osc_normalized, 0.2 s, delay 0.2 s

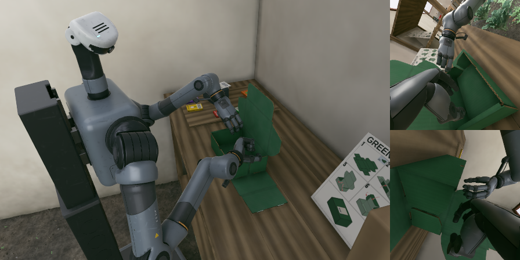R 532 -200 934, 91 -25 -32, 30 95 12, 13, tips 16 24 108, 26 64 110, 6 44 68, -13 42 60. L 542 -19 941, 30 -9 -95, 15 99 -4, 39, tips 17 -19 124, 26 -75 125, 6 -74 124, -15 -75 121. Base. Camera -70 -776 1613, 41 71 -57, 84 -53 -6

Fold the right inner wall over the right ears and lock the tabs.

[-0.083, -0.062, 0.016, 0.149, 0.364, 0.103, 0.29, 0.003, 0.004, -0.013, -0.001, 0.005, 0.008, 0.000, 0.000, 0.007, 0.000, -0.002, 0.007, -0.009, -0.018, -0.252, 0.002, 0.014, 0.010, 0.18, 0.000, 0.000, 0.000, 0.000, 0.000, 0.000, 0.000, 0.000, 0.000, 0.000, 0.000, 0.000, 0.000, 0.000, 0.000]
